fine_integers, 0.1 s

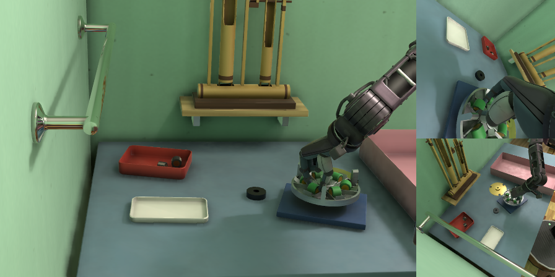R 412 -216 866, -1 -16 -99, 100 -8 0, 6, tips 14 26 104, 13 52 105, 5 37 53, -9 36 47, -18 35 42. Base. Camera -118 772 1373, 59 -72 -36, -76 -64 4
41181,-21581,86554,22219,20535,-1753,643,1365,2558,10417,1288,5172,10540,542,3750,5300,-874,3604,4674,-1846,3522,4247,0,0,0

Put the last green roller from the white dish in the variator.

41183,-21582,86559,22219,20534,-1754,1033,1265,2158,10417,1288,5473,10540,537,3700,5368,-879,3515,4666,-1810,3522,4238,-6,-1,2
